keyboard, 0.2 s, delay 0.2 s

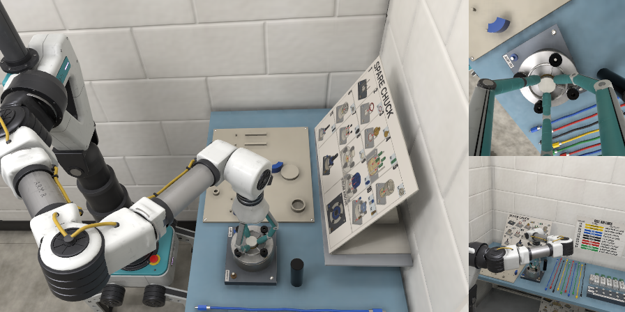R -48 992 553, -5 100 1, 48 4 -88, 25, tips 0 -19 199, 16 10 199, -17 10 199. Base. Camera 1073, -7 76 64, 100 9 0

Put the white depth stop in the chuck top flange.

> z2 thumb 0 -4 1 index 6 3 2 middle -7 5 2
